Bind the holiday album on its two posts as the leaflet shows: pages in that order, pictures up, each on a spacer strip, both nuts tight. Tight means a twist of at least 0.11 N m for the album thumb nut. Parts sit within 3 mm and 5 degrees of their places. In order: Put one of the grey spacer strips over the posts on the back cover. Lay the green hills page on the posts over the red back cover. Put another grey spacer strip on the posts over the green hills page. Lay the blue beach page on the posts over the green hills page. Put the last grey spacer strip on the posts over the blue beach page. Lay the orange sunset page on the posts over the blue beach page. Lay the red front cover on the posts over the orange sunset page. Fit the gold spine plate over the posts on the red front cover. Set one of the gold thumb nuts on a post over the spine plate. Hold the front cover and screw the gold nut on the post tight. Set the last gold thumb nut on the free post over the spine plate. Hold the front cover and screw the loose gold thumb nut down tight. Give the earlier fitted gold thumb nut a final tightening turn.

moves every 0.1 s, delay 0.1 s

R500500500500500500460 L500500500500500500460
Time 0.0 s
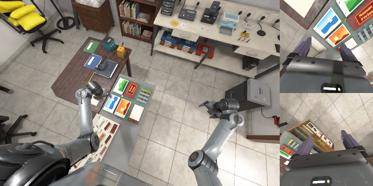C570 R620702287501600505561503420094e569647214 L424716317501600501598499521094e431656235

R492500502502498501460 L507499497501501499460
R480501505504496502460 L518498492503503498460
R464502509508493503500 L532496485505506497500
R450501513511489505500 L545494480507509496460
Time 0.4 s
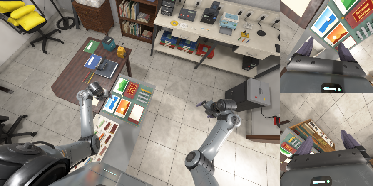C570 R614702288498600510564508424089e565648214 L430715315503600504598497518074e432656232

R442502514513487505462 L552493478509511495465
R440502515514487505500 L553492477510511495500
R440502515515488504500 L553492476510511495500e453495473
R441501516515488503500 L555493477510510495500e442491487
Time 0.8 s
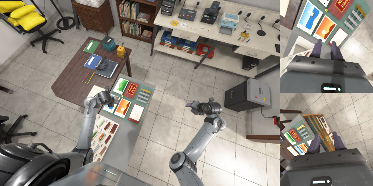C570 R588703295488595528576528441044e548652212 L453712305511598517599489501032e426656218

R442500515515488503500 L556493477510510495500e437487506
R445500515515489503500 L554492476510510496500e441485525
R455500511512491502500e493504479 L551493476510510496500e453485538
R473500507508495501500e501504484 L549494478510509496500e473489540
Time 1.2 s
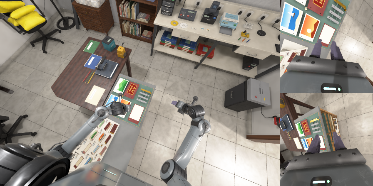C570 R563703301478586546583541463044e537654203 L477708294520594529597484483032e401651220

R487500504504497500500e505502491 L547494480510508497500e492495538
R494500502502498500500e504501496 L545493480509508498500e505498543
L542493481509508499500e514498549
L536494484508507499500e520499544
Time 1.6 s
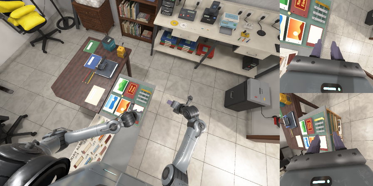C570 R557703303476583550584544469044e538655198 L498705285528588539594484469032e395648238

L528497485507505499500e522500532
L518498490504503499500e516500518
Le507500506
hold
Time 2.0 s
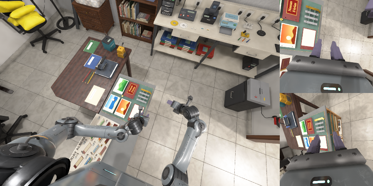C570 R557703303475583550584544469044e538655198 L509704280532584544591486461032e404648253

hold
hold
B501499502
B503496507
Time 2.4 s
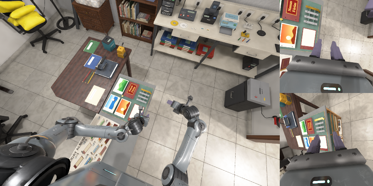C570 R557703303475583550584544469044e538655198 L509704280532584544591486461032e404648253

B506492514
B509489521
B511485528
B514482534
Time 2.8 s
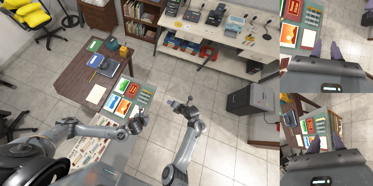C569 R560698308475583549585544470044e541650203 L512698285531584544592486463032e407643258

B517479540
B520476546
B522473551
B524471556
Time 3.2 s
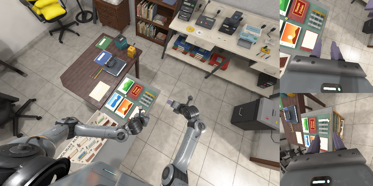C568 R561697310475583549585544470044e542649203 L513697286531584544592486463032e408642259

B526469561
B528467565
B530464569
B532462573
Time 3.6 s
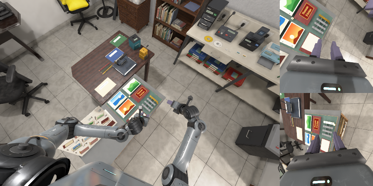C569 R559697308474583549585544471044e540649201 L511698284530584545592486464032e407642255

B533462576
B534461578
B535460579
B535459581
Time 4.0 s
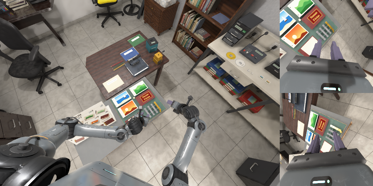C569 R555701308474583549585544471044e536653200 L507702284530584545592486464032e402646256

B536458582
B536458582
B536459581
B535459580
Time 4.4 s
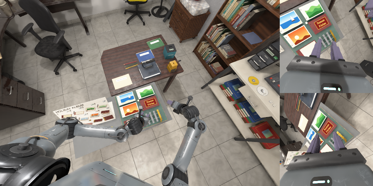C569 R559698311474583549585544472044e540650203 L511699286530584545592486465032e406643257

B535460579
B534461577
B533462575
B531463572
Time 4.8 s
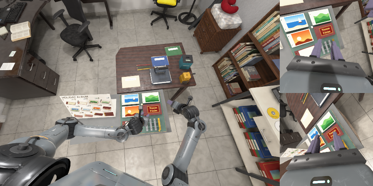C569 R557698310474583549585544471044e538650202 L509699286530584545592486464032e404643257

B529465568
B527467564
B526470560
B524472555
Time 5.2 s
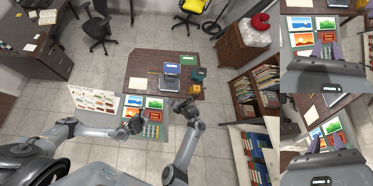C569 R558697308474583549585544471044e539649201 L510698284530584545592486464032e405642255

B521474549
B518477544
B516480538
B513483532
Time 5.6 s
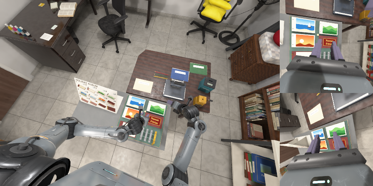C569 R559697307475583549585544470044e539649201 L510697284531584544592486463032e405642257

B511486526
B508490519
B505494512
B502497506
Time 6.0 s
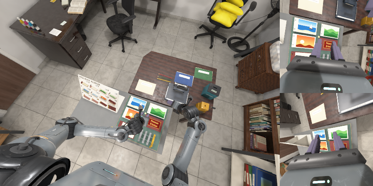C568 R565694308475583550584544469044e545646203 L516695286532584544591486461032e411640259

hold
hold
hold
hold
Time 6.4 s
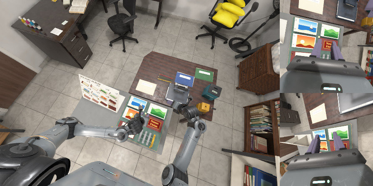C568 R565694308476583550584544468044e545646203 L516695285532584544591486461032e412639259

R500501500 L500501500
R500505500e500505500 L500505500e500505500
R500512500e500512500 L500512500e500512500
R500518500e500518500 L500518500e500518500
R500523500e502521499 L500523500e500521499
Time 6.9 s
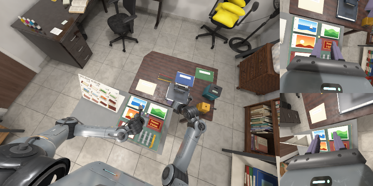C568 R565695308476583550584544468044e545647203 L516696285532584544591486461032e412641259

R500526500e503522498 L500526500e500522498
R500523500e501521499 L500523500e500521499
R500521500e500520499 L500521500e500520500
R500520500e500520500 L500520500e500520500
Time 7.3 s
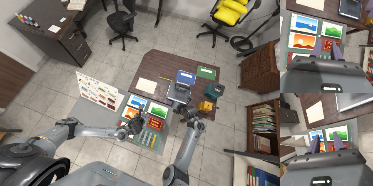C568 R561699307475583550584544469044e542650202 L512700284532584544591486462032e407643257

R500519499e499520500 L500519500e500520500
R500519500e499520500 L500519500e500520500
R500519500e500520500 L500519500e500520501
R500520500e500520500 L500520500e500520500
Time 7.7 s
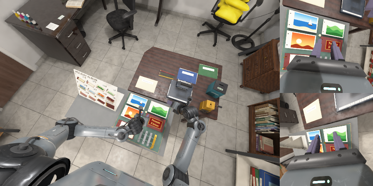C569 R560700304475583550584544469044e541650199 L512701282532584544591486461032e407644254

R500519500e500520501 L500519500e500520500
R500515500e497520502 L500515500e500519502
R500508500e496514503 L500508500e500514503
hold
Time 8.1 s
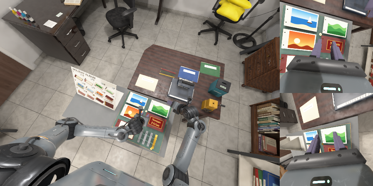C569 R557700304476583550584544468044e536652200 L508701282532584544591486460032e403645256

hold
hold
hold
hold
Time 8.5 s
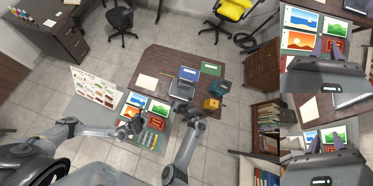C568 R562696308475583549585544470044e543649203 L514697284531584544592486462032e409642256

R502512498 L498508491500500501500
R504525495 L495517481501500502500
R505539491499501500500e512502487 L492526470502499503500
R506549490e513502489 L490532463502499504500
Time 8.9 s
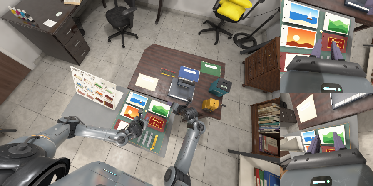C568 R563704306475583549585544469044e546649201 L512702279529584545592488463032e410642258

R507552489500501501500e515501492 L489535460503499504500
R508549489500501501500e514500497 L490537460503499504500
R506536493e509500500 L490537461502500504500
R503521496 L490536464502500504500
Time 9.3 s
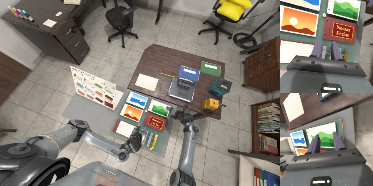C568 R566726302474583549584544468044e552650198 L508718261524584549593495463032e419645254

R500509498 L492530471502499504500
L495521479
L497511489500500501500
hold
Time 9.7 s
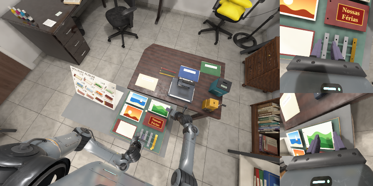C568 R567729301475583549584544468044e554650198 L505730249520584551593500464032e424648244

hold
hold
L501505500
L501510500
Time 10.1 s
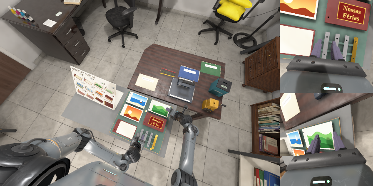C568 R566729301475583549584544468044e554650198 L505730249520584551593500464032e425649244

L501514500
L502514500
L501511500
L500507500
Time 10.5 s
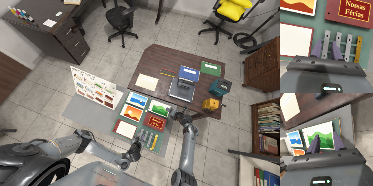C568 R566729301475583549584544468044e554650198 L505736249520584551593500464032e426649242

L500503500500499500500
hold
hold
L499500500500500500468
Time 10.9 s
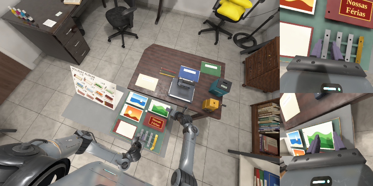C568 R566729301475583549584544468044e554650198 L506737249519584551593500464032e426649241

hold
L500500500
hold
hold
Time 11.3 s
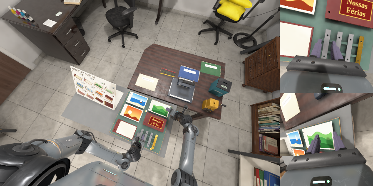C568 R566729301475583549584544468044e554650198 L505737249519584551593500464029e426649241

hold
hold
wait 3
L500492500
L498485501
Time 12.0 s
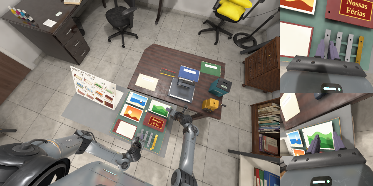C568 R566729301475583549584544468044e554650198 L505737249519584551593500464017e426649241

L489482504
L478482508
L464487513
L454493516
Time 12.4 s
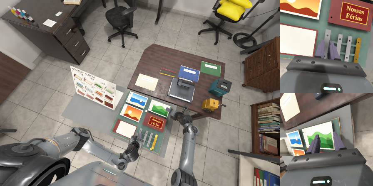C568 R567729301475583549584544468044e554650198 L500730251519584551593500464017e421648245

L451498518
L451500518
L452502517500501500500
L455504516
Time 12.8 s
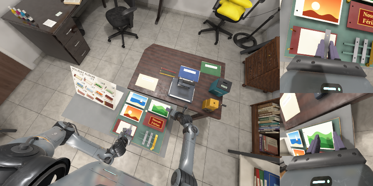C568 R566729301475583549584544468044e554650198 L479728258519584551594500465017e402640252

L464503513
L474502509
L486502505
L495501502
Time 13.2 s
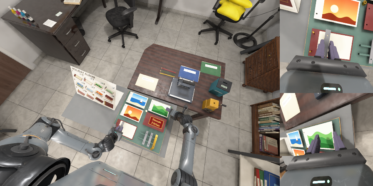C568 R566729301475583549584544468044e554650198 L463729263520584551593500464017e389632255

hold
L500500500
hold
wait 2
L496500502
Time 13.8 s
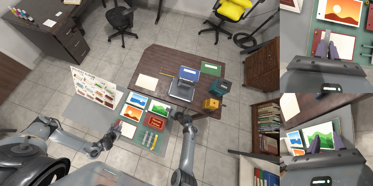C568 R566729301475583549584544468044e554650198 L461729264520584551593500464017e388631256

L491501505
L486501509
L483501511
L484501510
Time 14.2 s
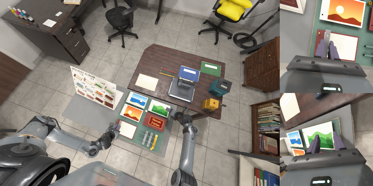C568 R566729301475583549584544468044e554650198 L458730266520584551593500464017e386629256

L488502507
L494503503
L498503501
L500504500
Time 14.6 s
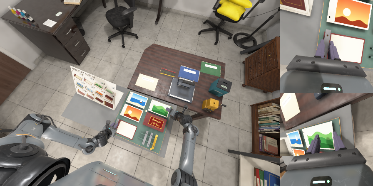C568 R566729301475583549584544468044e554650198 L452731269520584551593500464017e382626258

L500505500
L500504500
L500503500
hold
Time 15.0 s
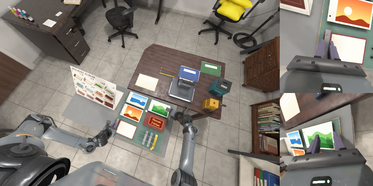C568 R566729301475583549584544468044e554650198 L452732269520584551593500464017e383626257

hold
hold
L500501500
L500502500500499500500
L500502500
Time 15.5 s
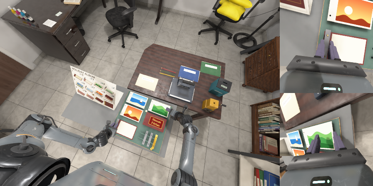C568 R566729301475583549584544468044e554650198 L452733269520584551593500464017e383627257

L500502500
hold
L500501500
hold
